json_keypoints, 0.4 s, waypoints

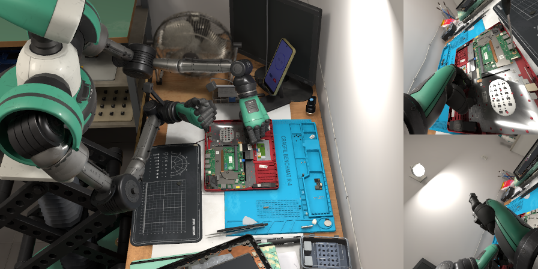R 465 76 214, 91 23 34, 21 -97 11, 0, tips 54 100 77, 23 46 56, 5 44 53, -12 42 48, -28 40 46. L 547 111 10, 1 -1 -100, -26 96 -2, 1, tips 18 -35 107, 18 -59 108, 6 -43 74, -10 -40 66, -22 -39 60. Base. Camera 439 -1183 1246, -2 73 -68, 100 -3 -6
{"right": {"points": [355.5, 48.3, 173.2, 462.8, 85.9, 212.9, 466.9, 66.4, 215.1], "thumb": [53.7, 99.7, 77.5], "index": [23.2, 46.1, 56.5], "middle": [5.4, 44.1, 53.2], "ring": [-12.1, 41.8, 48.4], "little": [-28.5, 39.7, 46.5]}, "left": {"points": [546.1, 113.0, 129.6, 544.4, 121.4, 9.5, 549.9, 101.3, 9.8], "thumb": [17.7, -35.2, 106.6], "index": [18.2, -58.7, 107.8], "middle": [6.3, -43.3, 74.3], "ring": [-10.0, -40.0, 65.9], "little": [-21.6, -38.6, 59.6]}, "base": [0.0, 0.0, 0.000]}

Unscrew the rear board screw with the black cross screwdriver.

{"right": {"points": [360.4, 38.8, 169.7, 459.5, 93.6, 210.6, 466.8, 75.1, 212.8], "thumb": [54.6, 99.6, 77.3], "index": [23.2, 48.1, 54.5], "middle": [5.4, 47.1, 52.2], "ring": [-13.1, 43.8, 45.4], "little": [-29.5, 41.7, 42.5]}, "left": {"points": [546.4, 112.2, 124.0, 543.6, 122.5, 3.9, 549.4, 101.2, 4.0], "thumb": [17.8, -35.0, 105.9], "index": [17.2, -59.7, 109.8], "middle": [6.2, -43.3, 74.4], "ring": [-10.0, -40.2, 65.8], "little": [-21.4, -38.6, 59.6]}, "base": [-0.3, -0.2, 0.000]}
